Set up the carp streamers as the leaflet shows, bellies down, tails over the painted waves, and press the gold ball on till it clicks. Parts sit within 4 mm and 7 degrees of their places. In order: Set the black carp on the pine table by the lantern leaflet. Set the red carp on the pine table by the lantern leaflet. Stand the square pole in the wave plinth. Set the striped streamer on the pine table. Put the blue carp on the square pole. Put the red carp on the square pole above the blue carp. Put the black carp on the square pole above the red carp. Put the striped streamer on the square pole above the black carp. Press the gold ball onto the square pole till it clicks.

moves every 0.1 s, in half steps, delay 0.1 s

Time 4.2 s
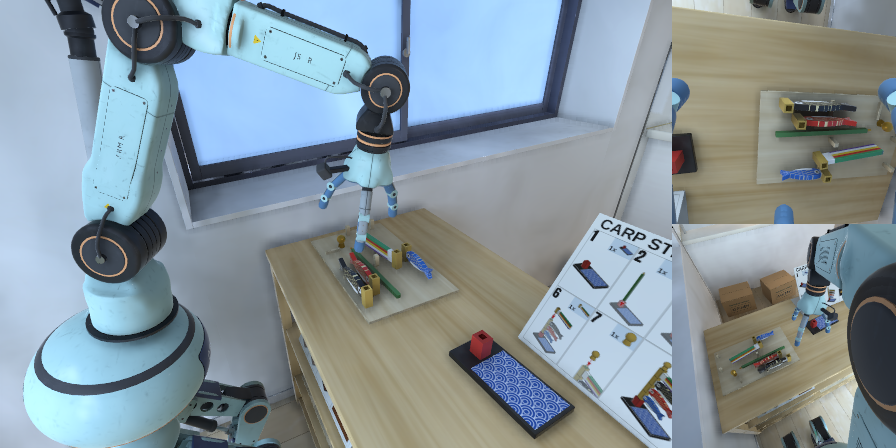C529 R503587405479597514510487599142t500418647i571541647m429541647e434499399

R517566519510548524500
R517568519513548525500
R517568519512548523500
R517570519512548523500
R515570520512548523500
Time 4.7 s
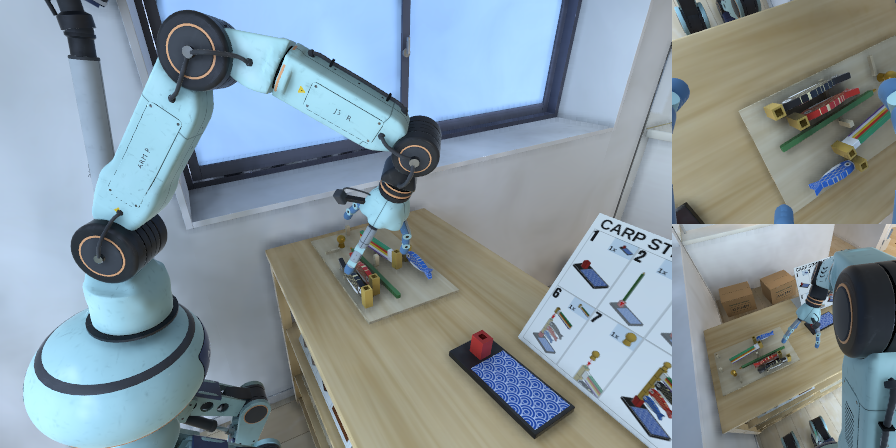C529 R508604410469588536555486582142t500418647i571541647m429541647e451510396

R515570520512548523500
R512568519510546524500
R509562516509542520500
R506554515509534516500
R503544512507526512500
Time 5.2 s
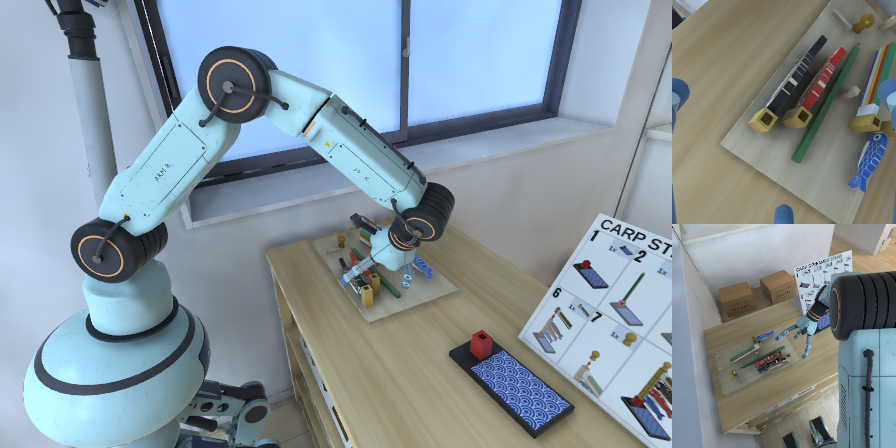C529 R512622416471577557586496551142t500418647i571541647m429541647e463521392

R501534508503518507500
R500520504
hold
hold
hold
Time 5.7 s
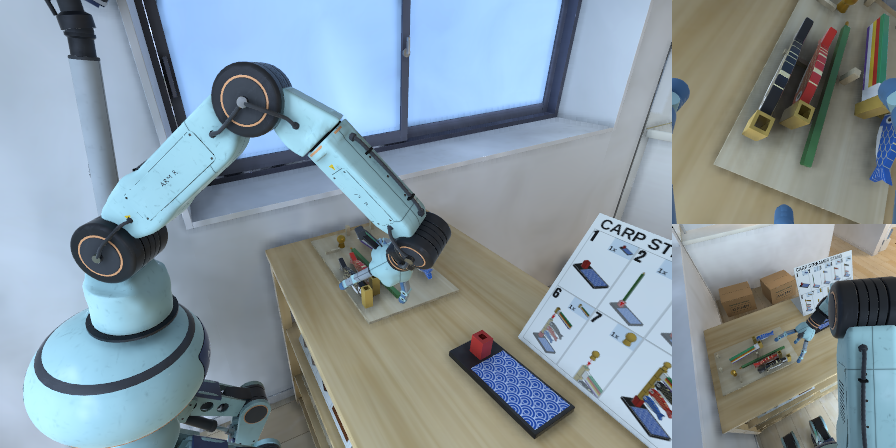C529 R512630418474573563593500538142t500418647i571541647m429541647e467525391

Rt500501499i497498500m503498500
Rt500517505i483490505m517490505
Rt500519505i483490505m517490505
Rt500518505i483490504m517490504
Rt500511501i483490502m517490502
Rt500508500i483490501m517490501
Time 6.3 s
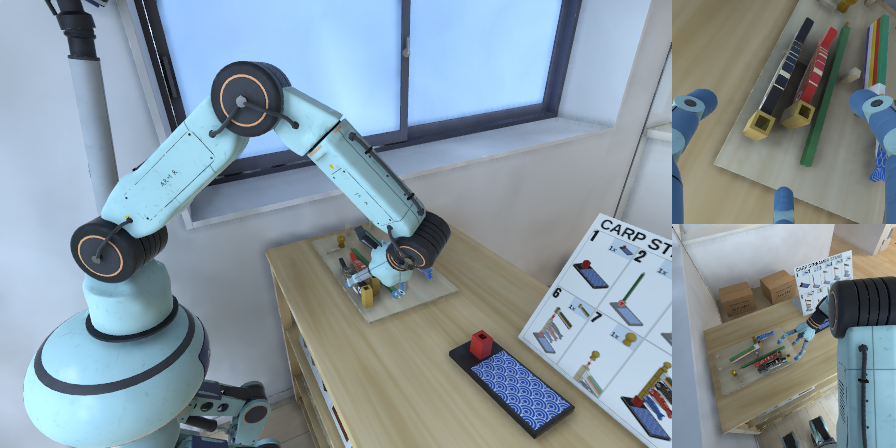C529 R512630418474573563593500538106t500438652i552530652m448530652e466525391

Rt500506500i483490500m517490500
Rt500507499i483490498m517490498
Rt500509498i483490497m517490497
Rt500509498i484491496m516491496
Rt500510497i486492497m514492497
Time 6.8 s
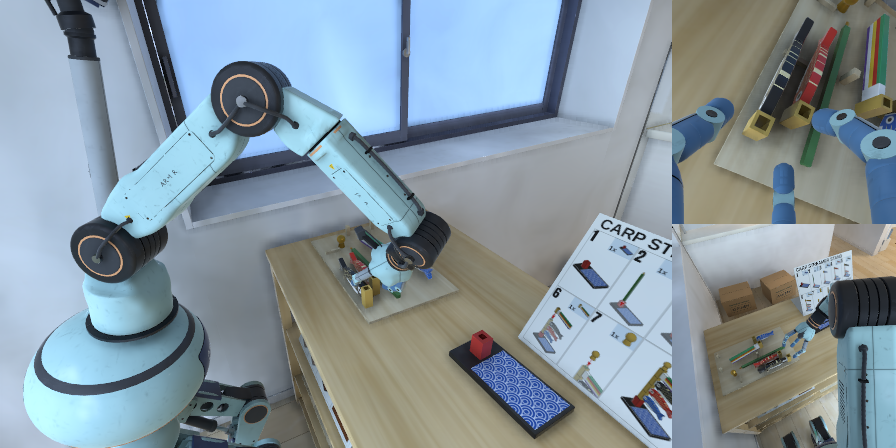C529 R512630418474573563593500538057t500451650i526515650m474515650e466525391

Rt500510497i488493497m512493497
R499504503
R495522504500502500500
R492542508500504500500t500501499
R492556512
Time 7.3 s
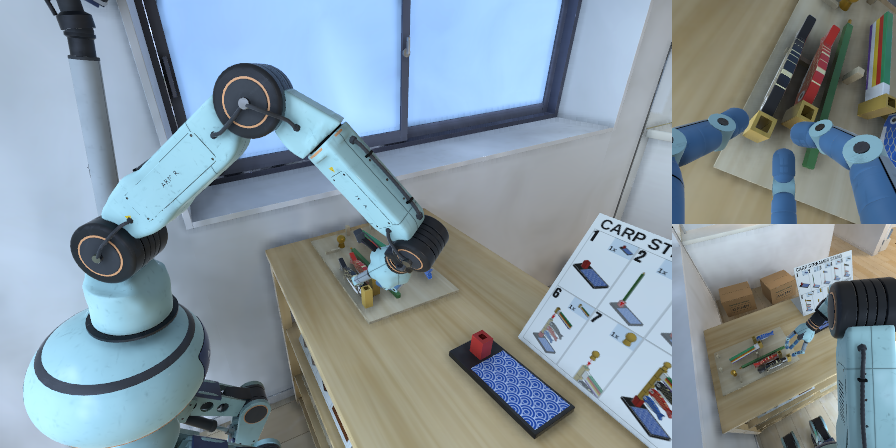C529 R511633419475573563593500537028t500462647i512507647m488507647e467526391

R492558516
R493548514
R496534510
R498518505
hold
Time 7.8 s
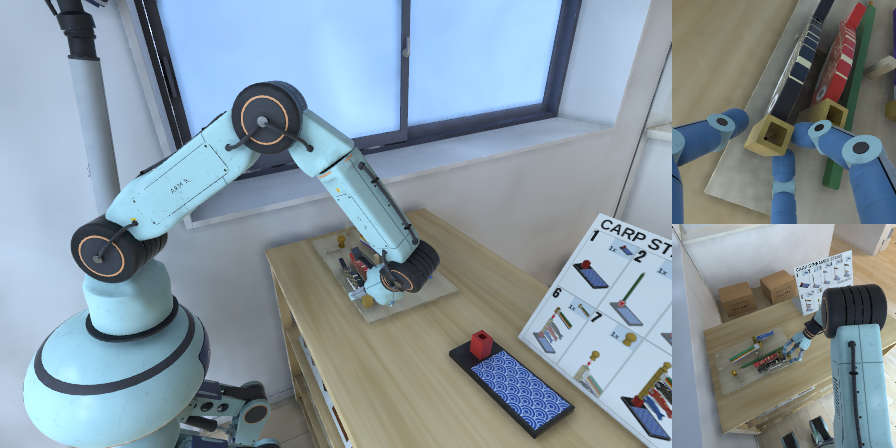C529 R510645422475573563593500537028t500462646i512507647m488507647e472532392

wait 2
Rt500505500i495497500m505497500
hold
Rt500505500i495497500m505497500
Rt500505500i495497499m505497499
Rt500505500i496498499m504498499
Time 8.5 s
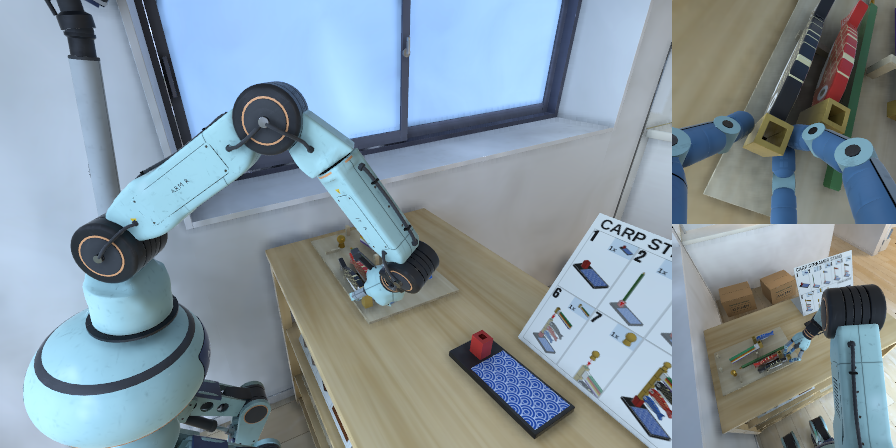C529 R510645422475573563593500536019t500466646i508505647m492505647e472532392

Rt500501500i498499499m502499499
Rt500509497i487493492m513493492
Rt500519492i476486481m524486481
Rt500527487i469482471m531482471
Ri470483472m530483472
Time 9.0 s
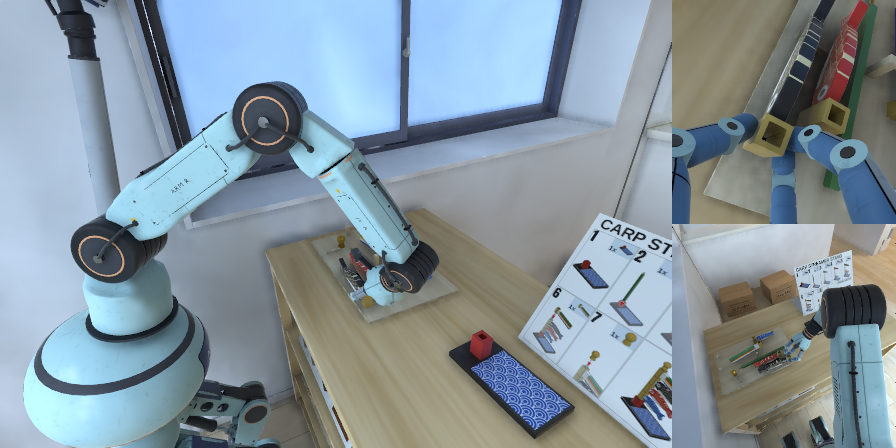C529 R510645422475573563593500536012t500470646i505503646m495503646e472532392

Rm530483472
R500498500t500525489i470483473m530483473
hold
R500498500
R500496500
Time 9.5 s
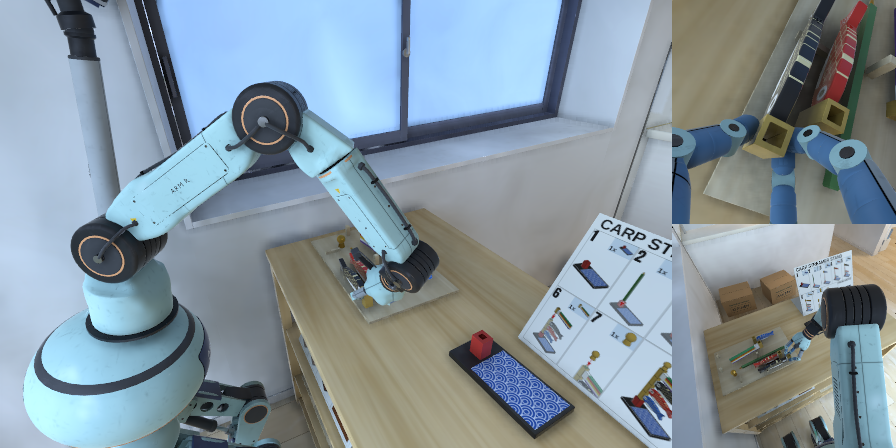C529 R510645422475573563593500536010t500471645i505502646m495502646e472532392

hold
R500496500
R500494500
R500488500
R500480500
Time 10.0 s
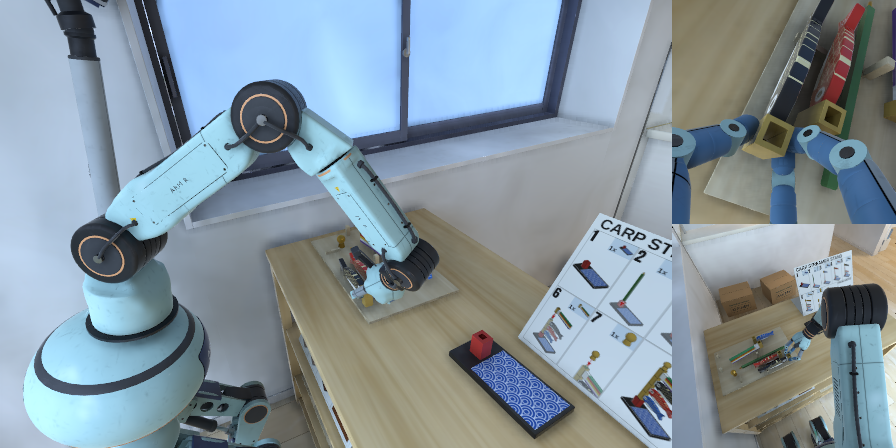C529 R510644422475573563593500536010t500471645i505502646m495502646e471531392

R500472500
R500466500503500501500
R500464500
R500468500
R500478500
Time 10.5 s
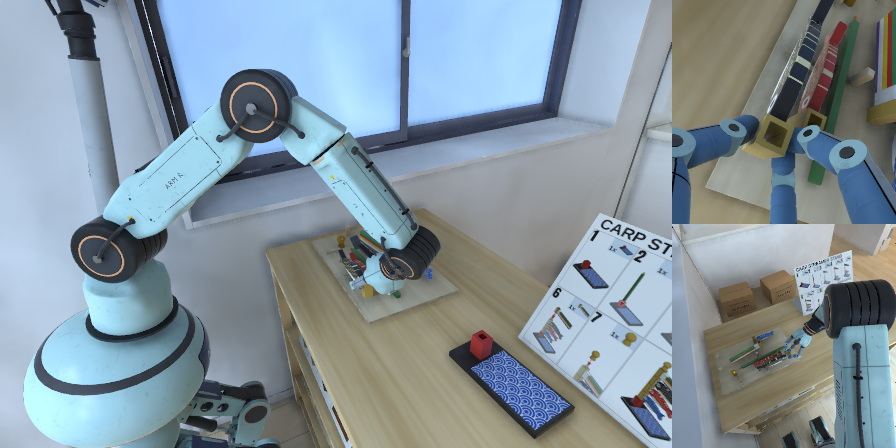C529 R510637422475573564593500536010t500471645i505502646m495502646e468527392

R500490500
hold
hold
R486500482
R471504462503498501500
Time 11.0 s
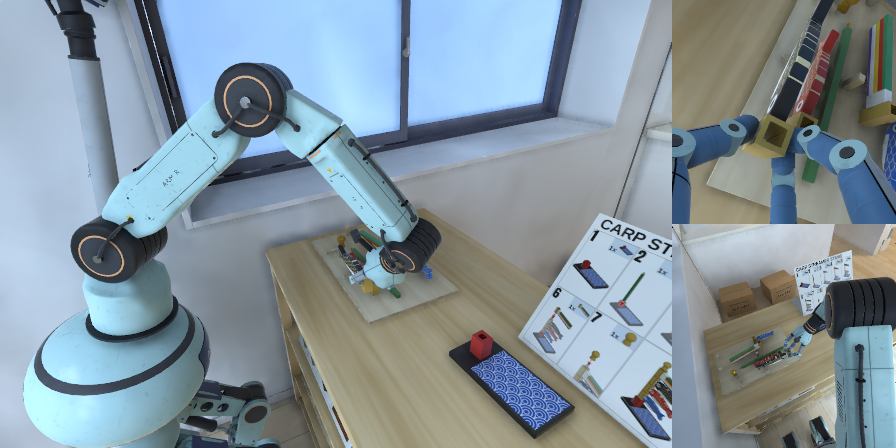C529 R510634422475573564593500536010t500471645i505502646m495502646e467525392

R460512447
R456524442503498501500
R467542458501498502500
R482558477i470487474m531487474
R492554492t500512494i469490475m531490475
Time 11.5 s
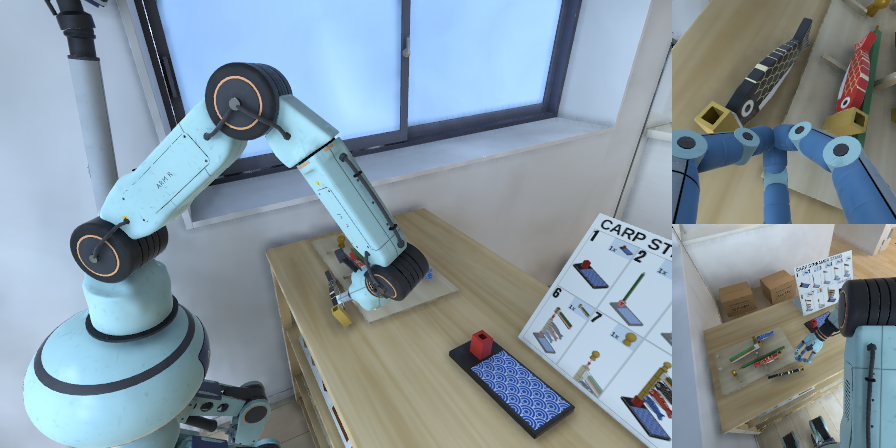C529 R501639411474571565593500537004t500485641i505495644m495495644e467526386

R497538499t500493506i499507503m501507503
R500518500t500494506
Rt500496505
Rt500502502
R500500500t500505500m503501499
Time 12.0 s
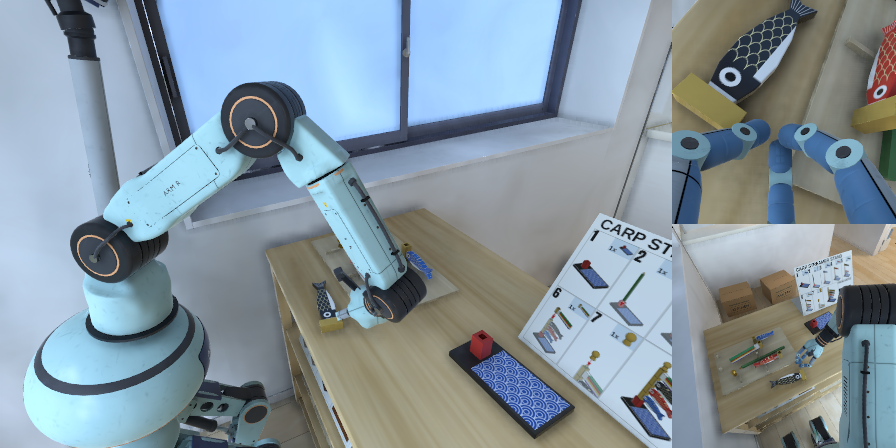C529 R500647409473571565593500538007t500479647i506501648m493501648e471531385

Rt500506500
R500498500t500506500
R500488500t500506500e500488500
R501472502t500506500e502472499
R503458501t500506500e502458499
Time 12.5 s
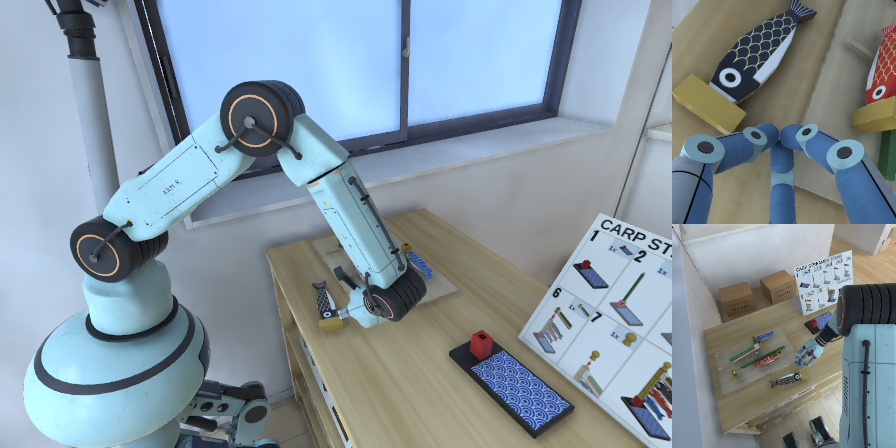C529 R500647409473571565593500538002t500487647i507502648m493502648e470530385

R503448501t500507500e499450498
R502446499t500505497i493497496m507497496e499450498
R502452499t500505497e501452497
R501458502e506456498
R501460502i493496496m507496496e507454497
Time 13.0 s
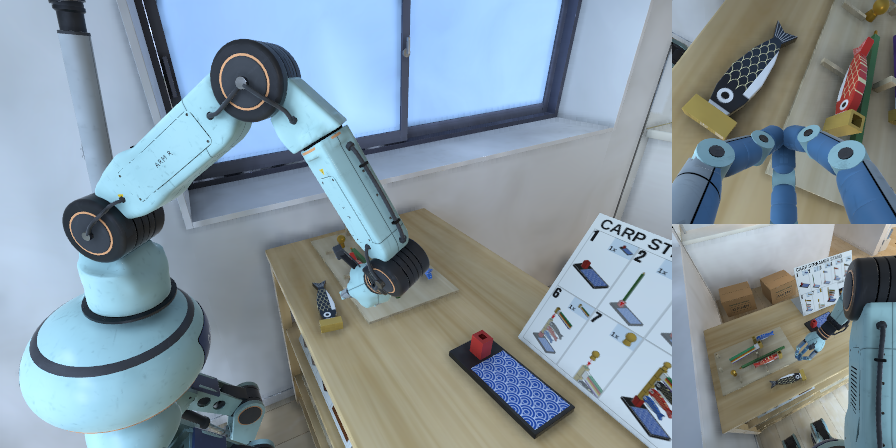C529 R500633410473571565593500538000t500492647i506503648m494503648e470517384

R500460500e508454494
R499470498e514458492
R497486497e514474492
R495500498
Ri494496496m506496496
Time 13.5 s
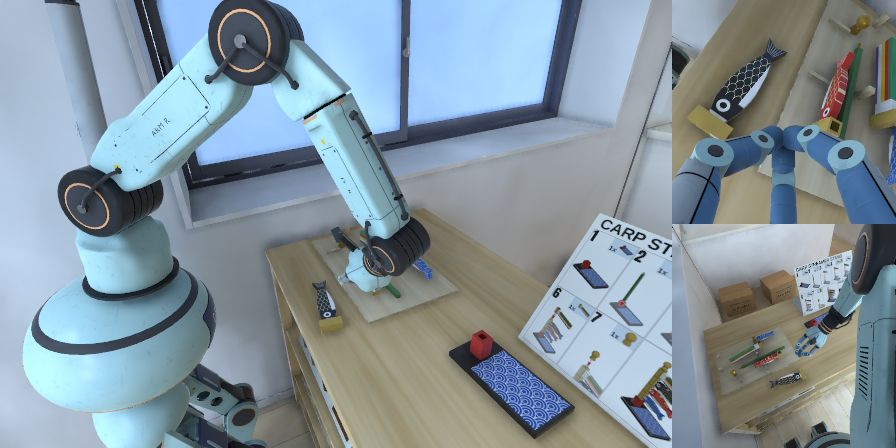C529 R500624410474571565593500538000t500492647i506503648m494503648e473506383

R497498499
hold
hold
R513496510497500499500
R525492524494500496500
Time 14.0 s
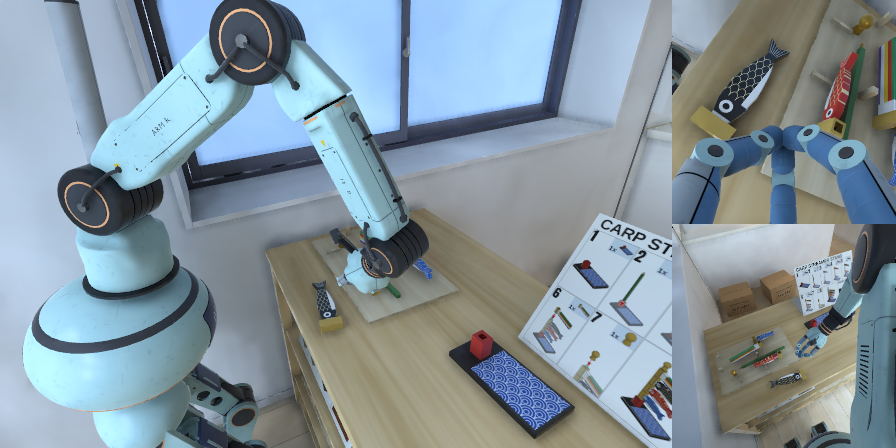C529 R500625409473571565593500538000t500492647i506503647m494503647e473507383

R543490540490500496500
R556488555487500495500
R561494561487502495500
R558502560489502494500i495497497m505497497
R542512549491500495500
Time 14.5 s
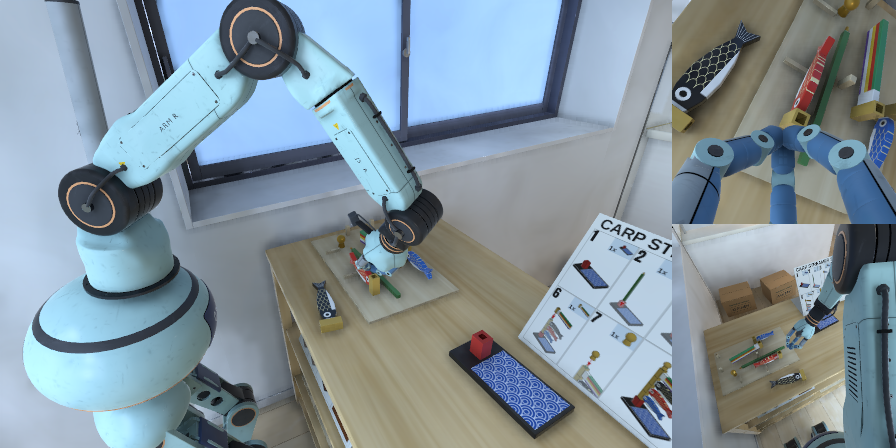C529 R511623421476578558593501538000t500492647i506503647m494503647e474506392

R526522535494500496500
R510522519497502497500
hold
R501502502
hold
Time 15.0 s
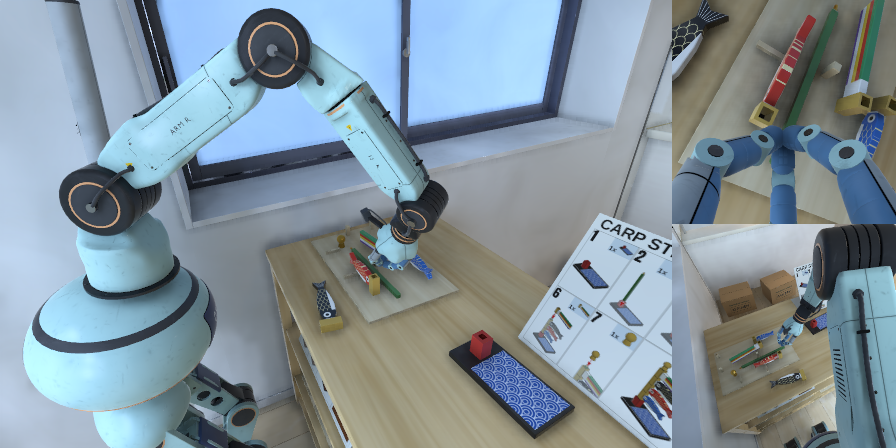C529 R518627429478582553593500537000t500492647i506503647m494503647e476510398

Rt500502498i497498497m503498497
Rt500491498i508504500m493504500
Ri507504499
Rt500490499i505503500m495503500
Rt500486501
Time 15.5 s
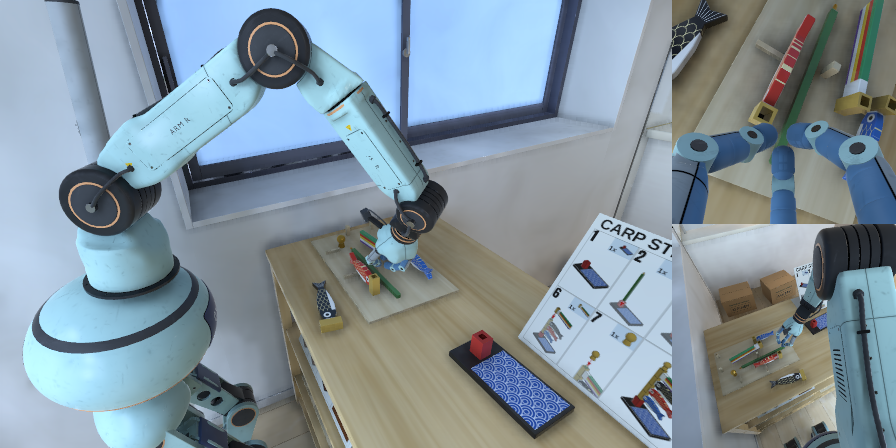C529 R518627429479582553593500537012t500484645i512506646m489506647e476510398

Rt500484501
Rt500483501i499501500
hold
hold
hold
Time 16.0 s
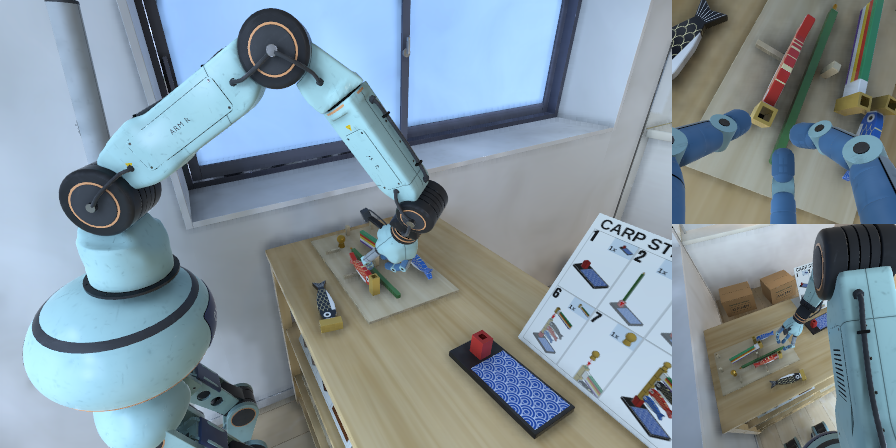C529 R518627429479582554593500537027t500463647i512507646m488506647e476510398

hold
R495516504
R493534509
R493548514498500501500
R491554515
R493552514
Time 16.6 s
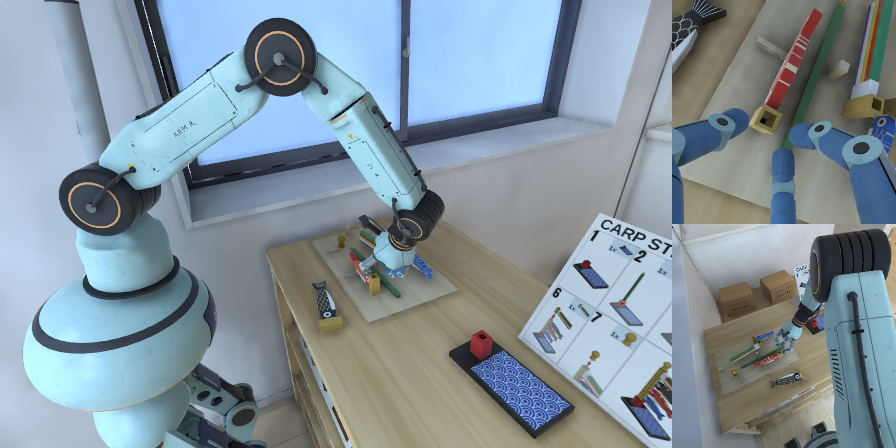C529 R517634430478582553593500537028t500462647i511507646m488506647e479513399

R493546514
R496536510
R497526508
R500512504
R498504501
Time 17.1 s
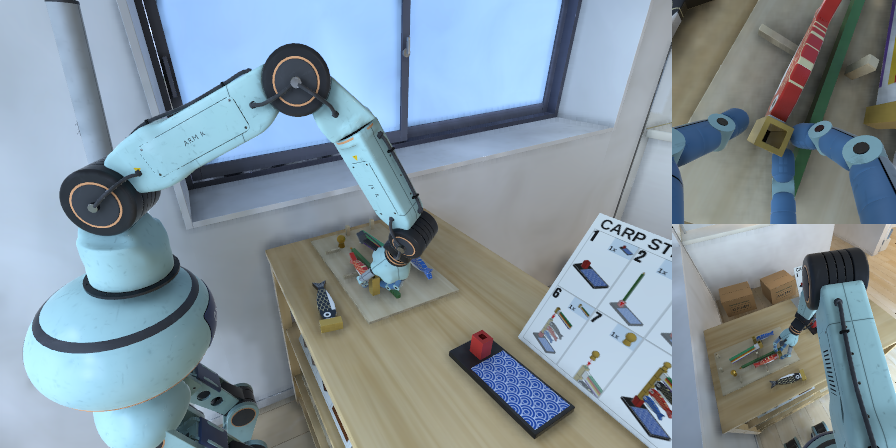C529 R516645434478582553593500537028t500462647i511507646m488506647e482521401

hold
hold
Rt500505500i496497500m505498500
hold
Rt500505500i496497500m505498500
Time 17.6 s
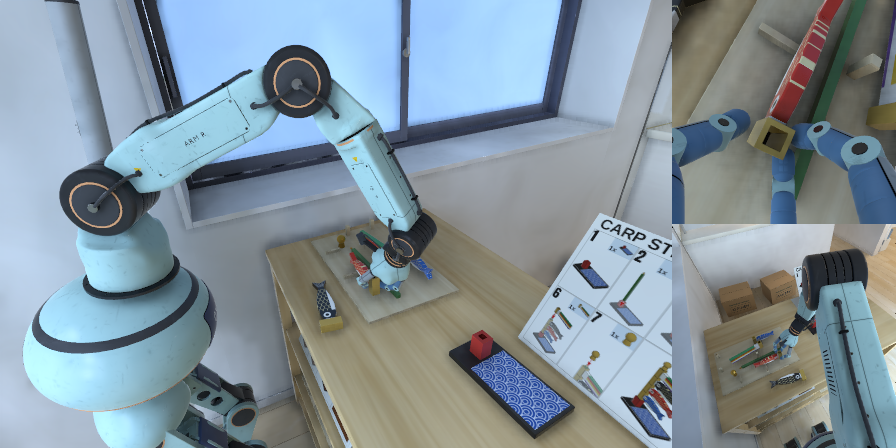C529 R515645434479582553593500537023t500465647i510506647m490506647e482521401

R500498500t500505500i496497500m505497500
Rt500505500i496497500m505497500
R500496500t500502500i496498500
Rt500510496i488493491m513493491
R500496500t500520492i476486481m524486480
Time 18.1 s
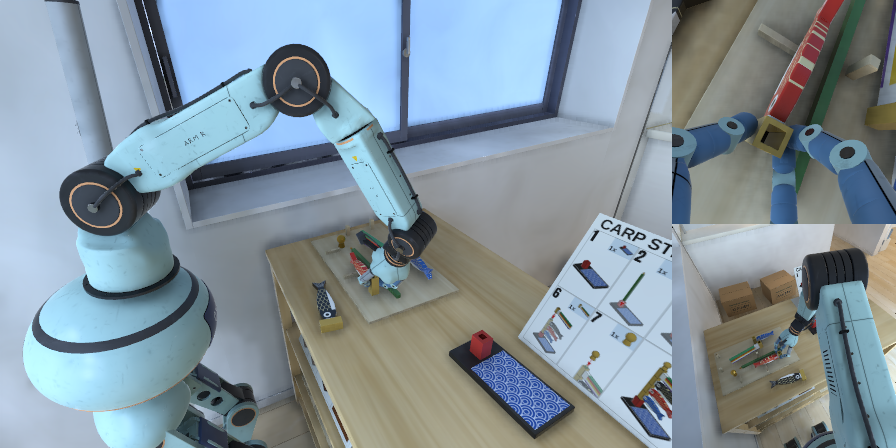C529 R515645434479582553593500537015t500469647i507504648m494504648e482521401

R500496500t500527487i469482470m531482470
R500492500i470483472
R500484500t500527488i469483472m530483472
R500474500t500526488
R500468500
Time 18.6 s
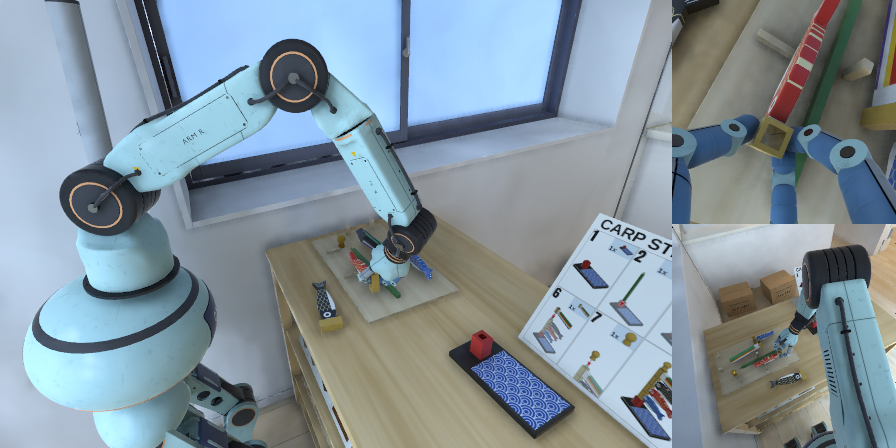C529 R515642434479582553593500537010t500472646i505502646m496502646e481519401

R500464500
R500466500
R500472500
R502484499
hold
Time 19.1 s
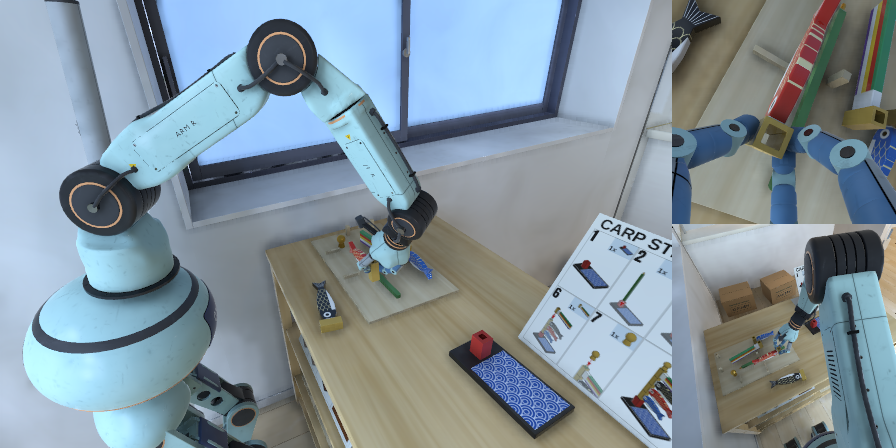C529 R515634434479582553593500537010t500472646i505502646m496502646e478513401

hold
hold
R504500479
R507500456
R511500434503500501500
R515500418
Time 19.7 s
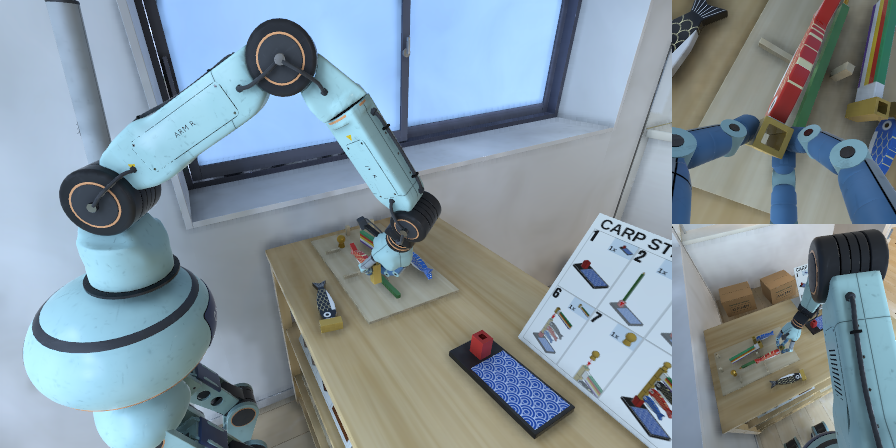C529 R516634429479582553593500537010t500472646i505502646m496502646e478513398

R519502401501500502500
R521502389
R520504383
R522506382501498502500
R521508380
